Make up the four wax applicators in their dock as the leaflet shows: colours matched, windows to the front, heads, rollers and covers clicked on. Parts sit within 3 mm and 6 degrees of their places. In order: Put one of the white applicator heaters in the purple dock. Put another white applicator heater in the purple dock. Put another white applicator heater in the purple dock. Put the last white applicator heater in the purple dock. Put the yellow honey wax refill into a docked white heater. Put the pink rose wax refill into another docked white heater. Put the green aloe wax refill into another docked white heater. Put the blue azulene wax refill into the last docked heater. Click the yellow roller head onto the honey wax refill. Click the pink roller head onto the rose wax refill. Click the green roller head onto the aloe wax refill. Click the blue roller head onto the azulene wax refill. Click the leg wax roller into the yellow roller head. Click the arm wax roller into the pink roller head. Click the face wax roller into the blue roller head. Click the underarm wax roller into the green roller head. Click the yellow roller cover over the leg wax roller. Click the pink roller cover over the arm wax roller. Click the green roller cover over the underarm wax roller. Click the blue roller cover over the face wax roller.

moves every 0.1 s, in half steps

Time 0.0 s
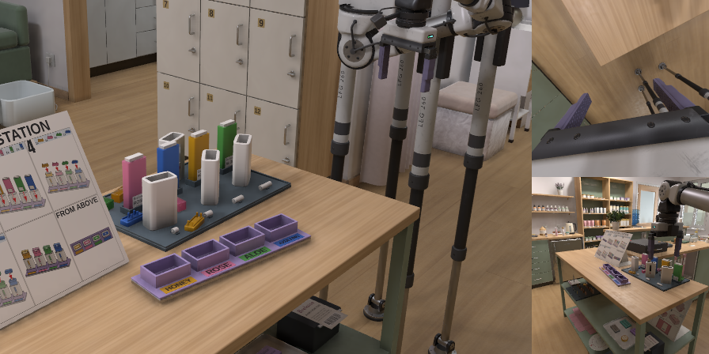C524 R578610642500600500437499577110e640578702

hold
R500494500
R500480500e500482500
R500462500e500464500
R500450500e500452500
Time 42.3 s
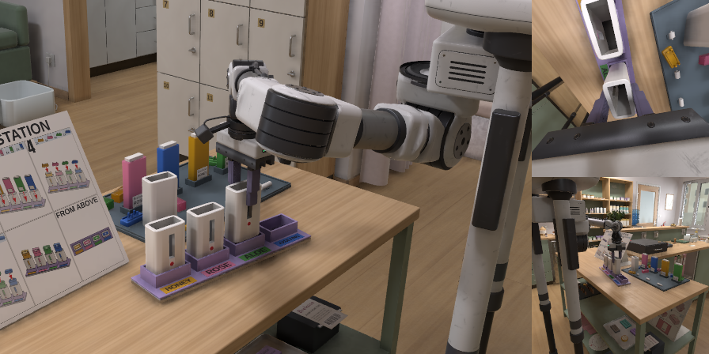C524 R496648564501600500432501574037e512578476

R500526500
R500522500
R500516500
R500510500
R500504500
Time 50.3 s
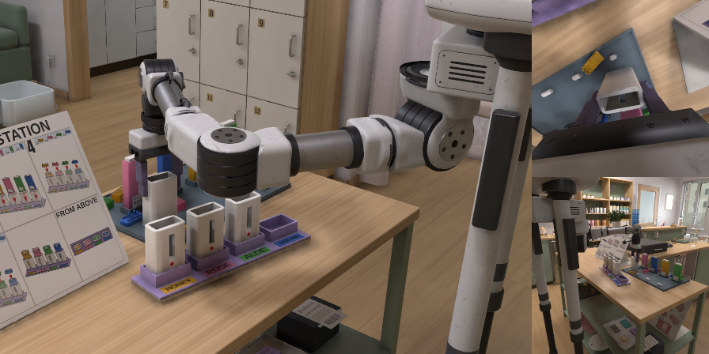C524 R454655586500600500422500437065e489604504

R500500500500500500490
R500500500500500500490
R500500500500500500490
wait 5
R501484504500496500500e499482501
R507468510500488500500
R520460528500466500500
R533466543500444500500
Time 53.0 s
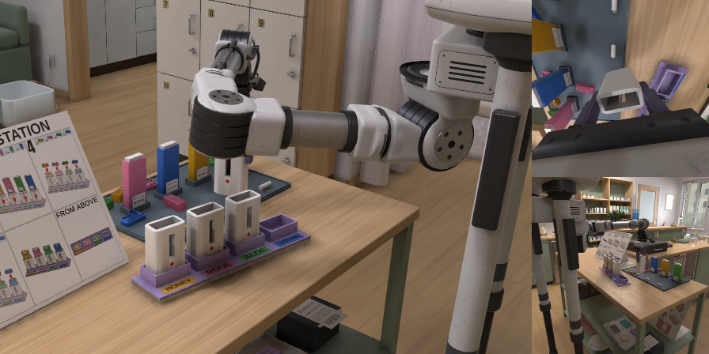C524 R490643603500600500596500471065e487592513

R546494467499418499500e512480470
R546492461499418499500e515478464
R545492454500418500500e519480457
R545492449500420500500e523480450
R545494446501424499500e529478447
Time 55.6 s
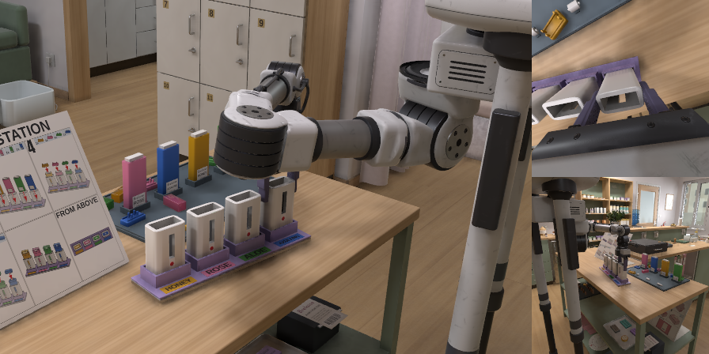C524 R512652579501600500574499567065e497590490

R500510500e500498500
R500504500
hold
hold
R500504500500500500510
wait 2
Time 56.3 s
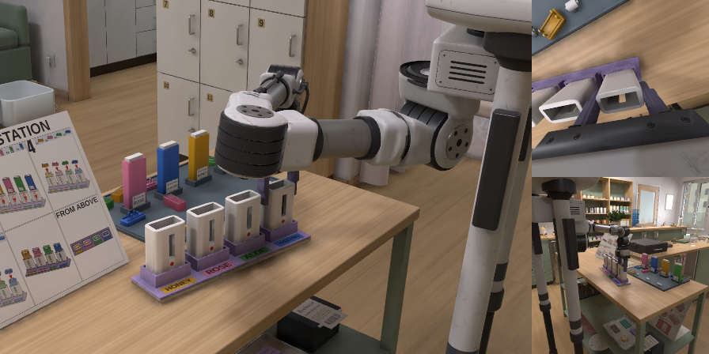C524 R512653579501600500574499567065e497590490

hold
hold
hold
R500490500
R500476500
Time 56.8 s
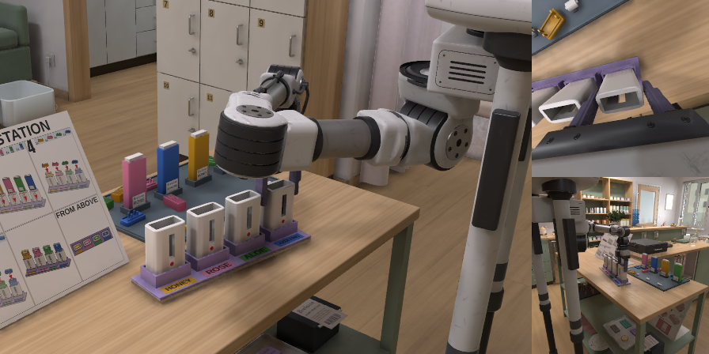C524 R512653579501600500574499567075e497590490

R500454500
R499430501
R490426513500508500500
R476442536500522500500
R460468558500538500465
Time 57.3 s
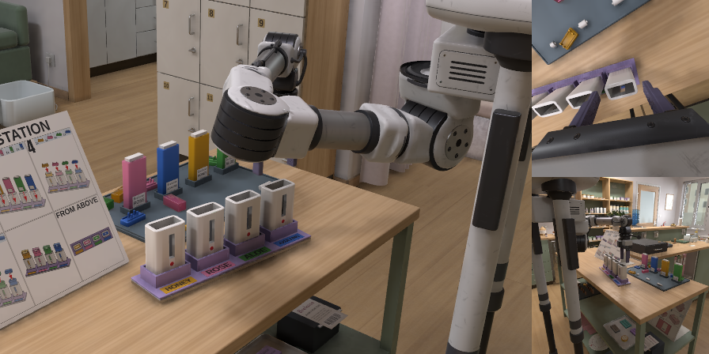C524 R509638584501600500580499560075e497585493

R446486578500548500500e459502577
R439498586500554500500e459508585
R437500590500558500500e463506590
R436502591500558500500
R436500591501558501500
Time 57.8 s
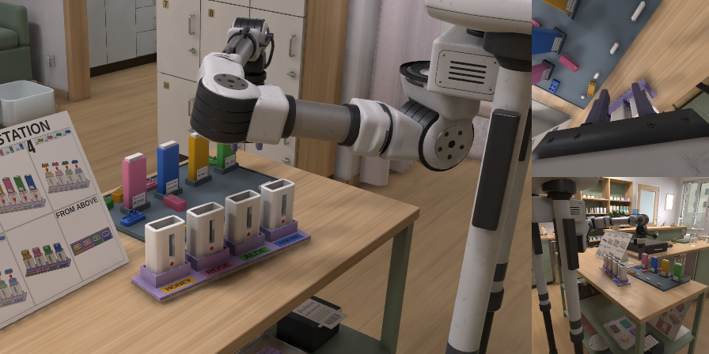C524 R494637605502600499599498517040e487586513

R436500591501558501500
R435500590501558501500
R436500591501556501500e488502589
R435502590501556501500
R436500588500556503500
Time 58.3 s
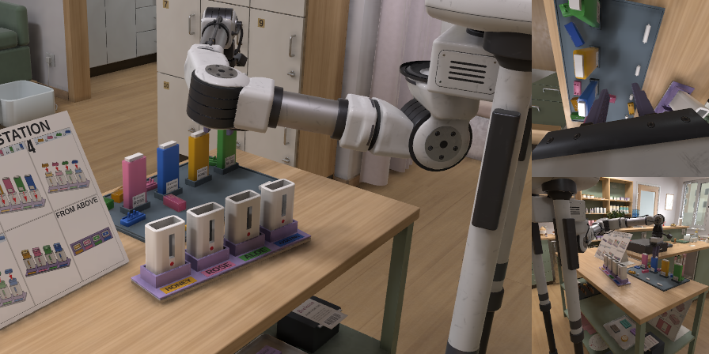C524 R479637628502600500595498468040e483589536

R436502588501556501500
R447500577501550501500
R460502556501536501500
R476500533501522501500
R487500513
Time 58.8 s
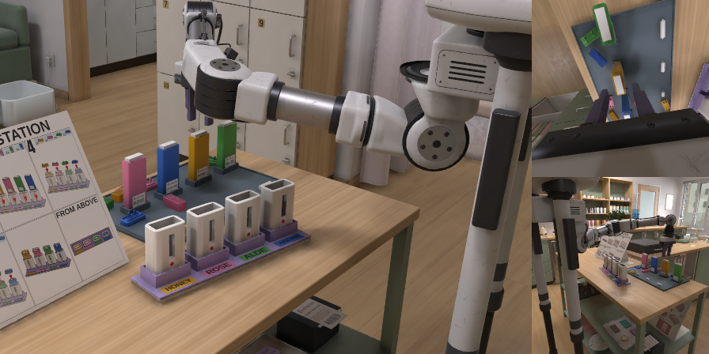C524 R469637642502600499580498440040e484591554

Re501490499
hold
R500500500500500503500
hold
hold
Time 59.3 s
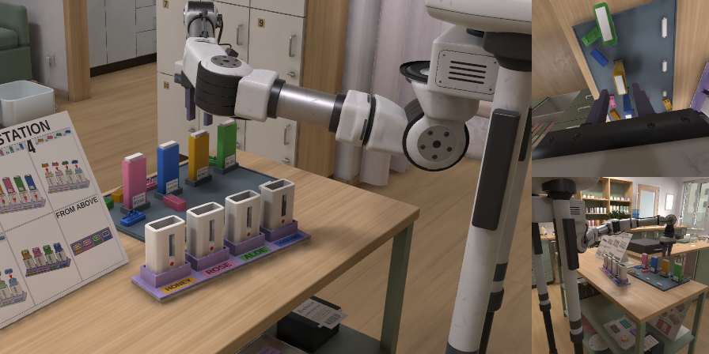C524 R468637643500600500579500439040e485589554

R500514500
R500530500
R500544500
R499546501
R500542500
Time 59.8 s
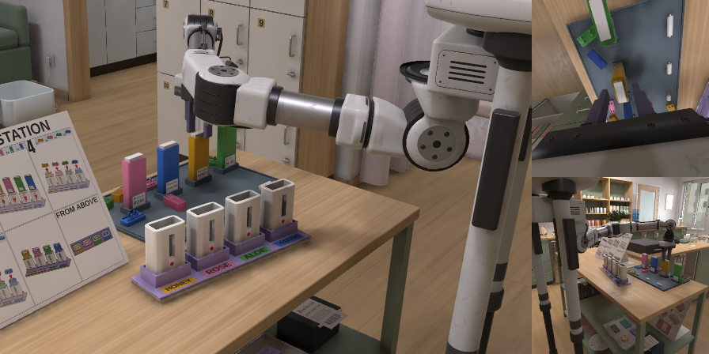C524 R469644643500600500579499439040e484593554

R499534499
R500522500
R500512500
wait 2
R500500500500500500460
hold
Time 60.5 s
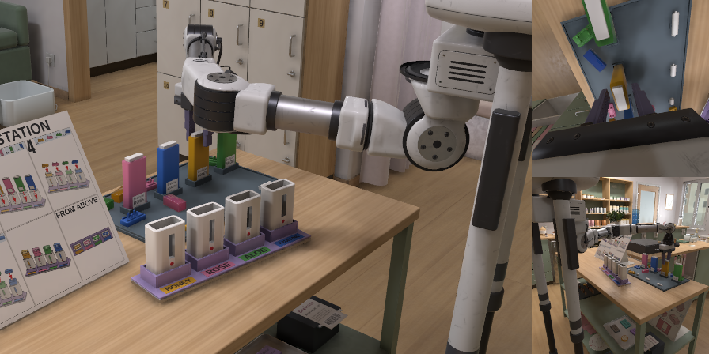C524 R468650643500600500579500439040e484596554

hold
hold
hold
hold
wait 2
R500482500
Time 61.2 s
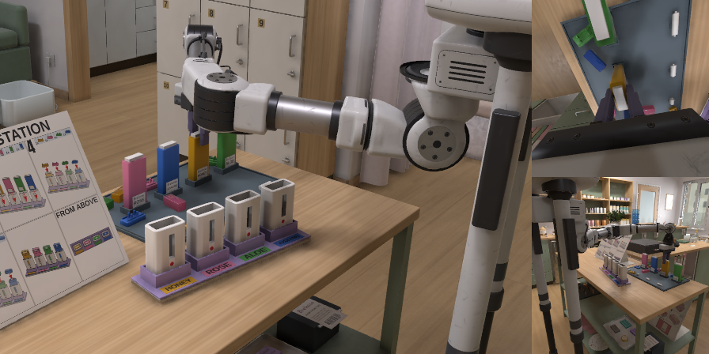C524 R468650643500600500579500439021e484596554

R501462499
R505436486e501464484
R512424467500502500500e500456469
R522430437500504500500e498460436
R530446415
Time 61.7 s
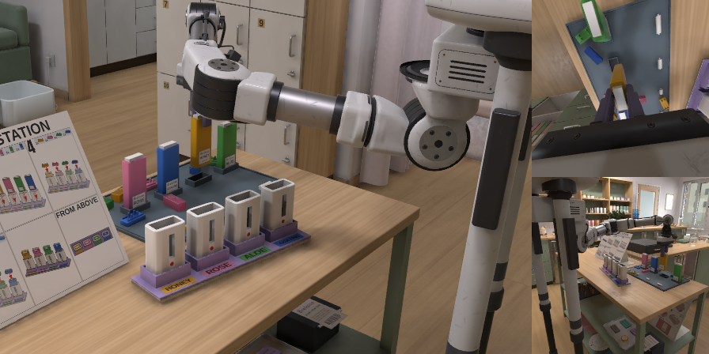C524 R471636637500600500578500438021e484589548

R531462396500504500500
R530468392500506500500
R527472389499506499500e511492391
R521472389499506499500e521474392
R516472387499506499500e533458389
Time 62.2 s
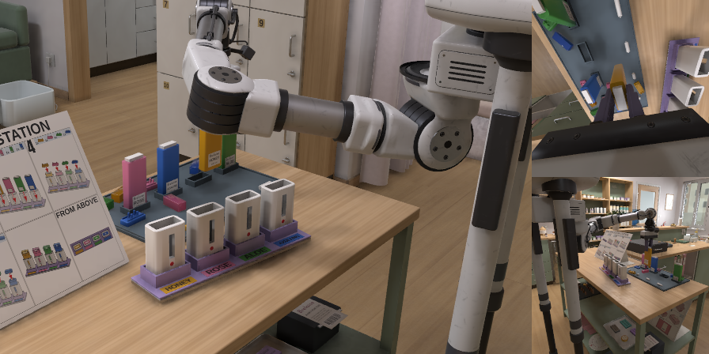C524 R477627610500600500576500435021e485585521

R513472387499506499500e538468389
R508472385500506497500e544480392
R503472385e555468395
R497472385499504499500e561468400
R493472384500506500500e561488406
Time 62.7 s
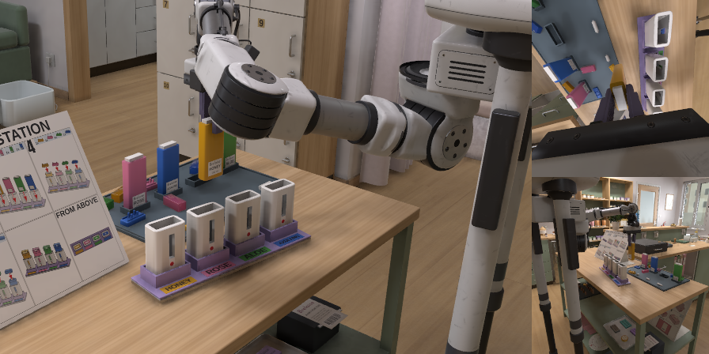C524 R479621582500600500573500432021e497577495

R487472387500506500500e560502413
R482472387500506500500e571478421
R479472390499506499500e573472431
R476474390e566490438
R473484398500504500500e553508448
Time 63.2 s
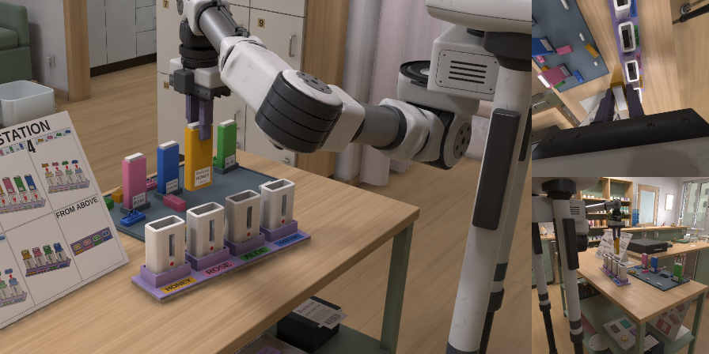C524 R474614554501600501569500428021e514575475

R472496408499504501500e555490458
R479512438e541488473
R488522466e522496486
R496520490500502500500
hold
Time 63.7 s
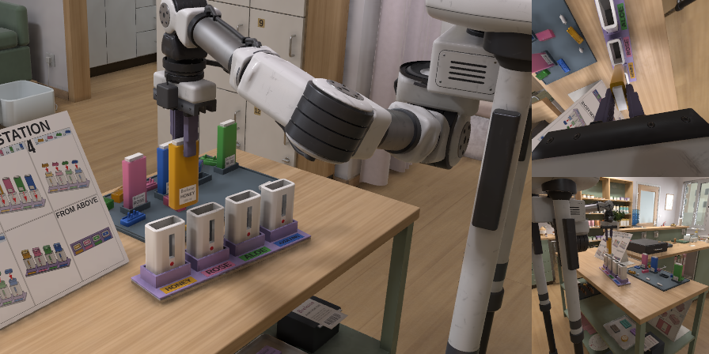C524 R470616541500600500568500427021e522575469

R500500500
hold
hold
R496502496
R491504492
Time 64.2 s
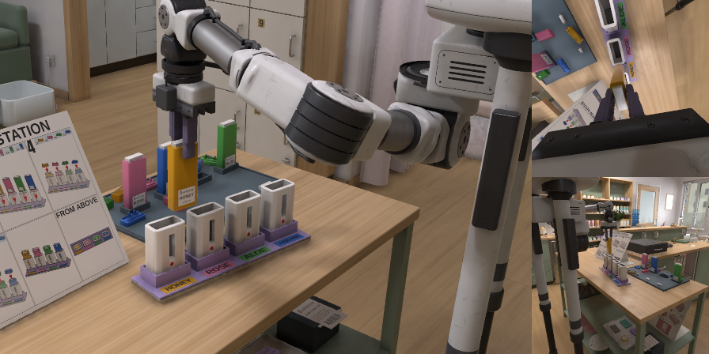C524 R469617540500600500568500426021e522575468

R484506485
R479510479
R476512476
R476510476
R481506482e501500499
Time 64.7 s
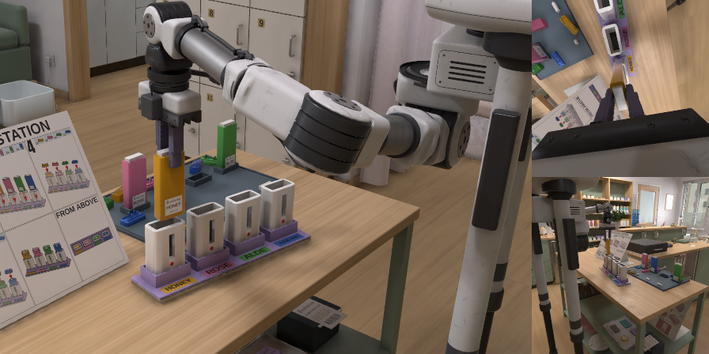C524 R464619535500600501567500426021e522578468

R487506487
R493510493
R497520497
R500534500
R501548501
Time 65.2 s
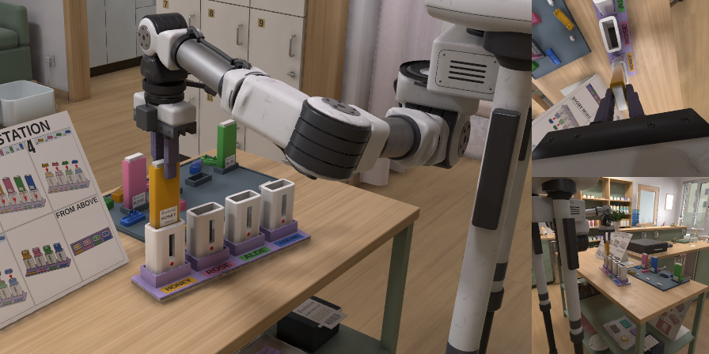C524 R463625534500600500567500426021e522580467

R500562500e500524494
R500568500
R501568499
R501562501
R500548500
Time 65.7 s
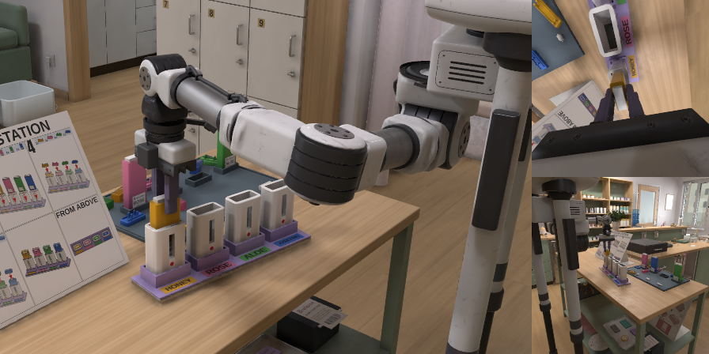C524 R463641534500600501568500426021e522587465

R500534500
R500520500
R500512500
R500504500
hold
hold
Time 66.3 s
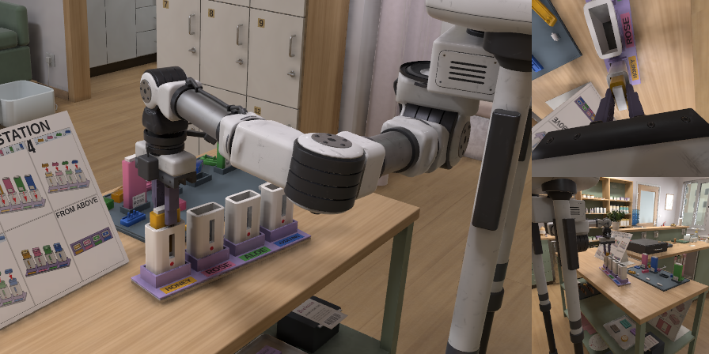C524 R463645534500600501568500426021e522591465

R500502500500498500514
hold
hold
hold
hold
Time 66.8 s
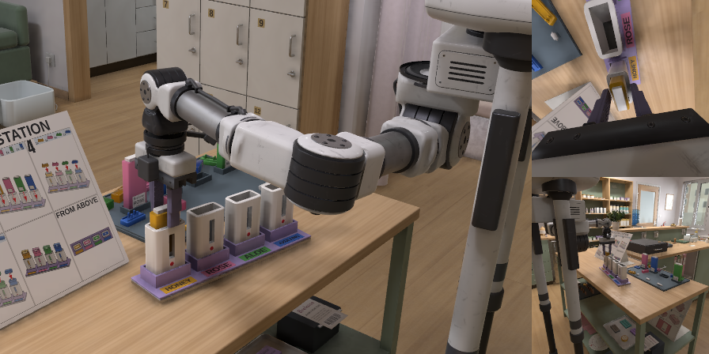C524 R463645534500600501568500427035e522591465

R500500500
R500490500e500486503
R500474500
R499450504
R496428513
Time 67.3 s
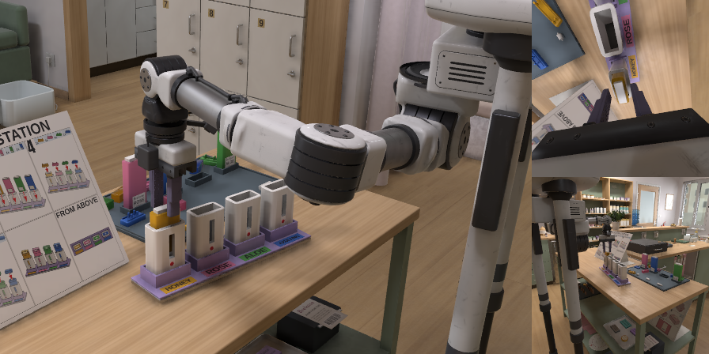C524 R463640534500600501568500427035e522588465

R489426534499498499505e473460527
R478444563499496499500e452460546
R469472587500494500500e436470563
R463496601500494500500e427488572
R462510608500492500500e426496579
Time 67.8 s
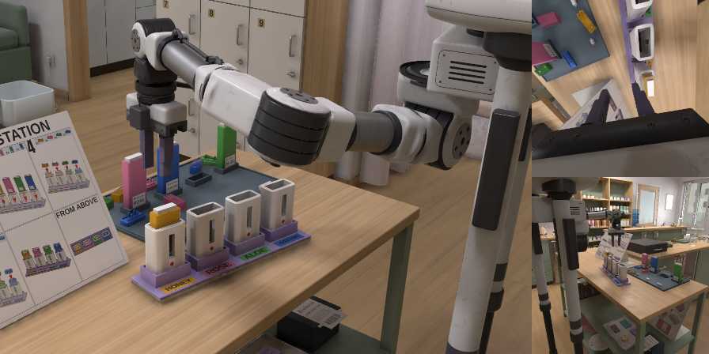C524 R456629553501600500571499430040e510580477

R460516609500492500500e429500584
R460518609501492501500e436504586
R460518607501492501500e440506590
R462518608501492501500e446508593
R462518608500492500500e450508600
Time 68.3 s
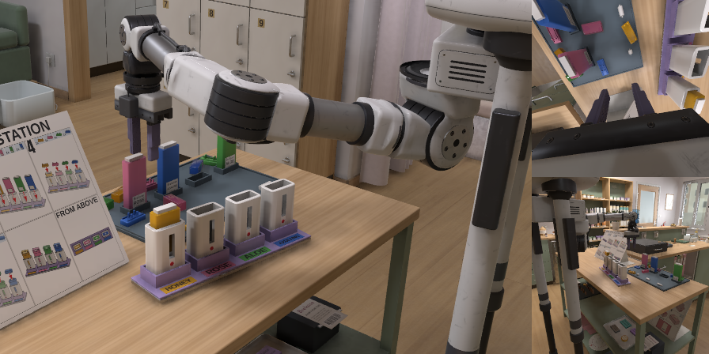C524 R447633580501600500576499435040e494581500

R462518608500492500500e457510601
R462516605501494501500e462512605
R467516591501494501500e473512591
R475512568
R485506538
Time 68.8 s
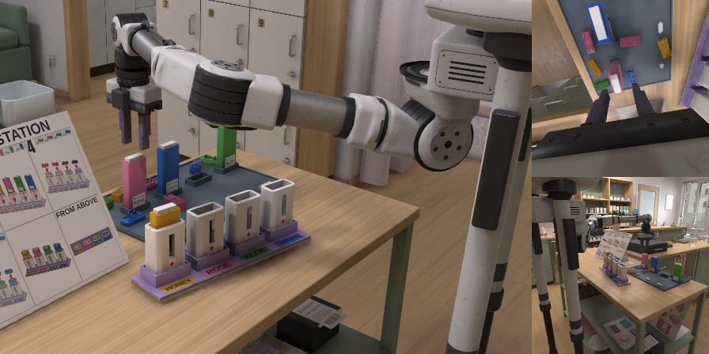C524 R439637602501600500579499439040e485583523

R493502516
hold
R500500500500498500500
hold
R500500500
R500502500
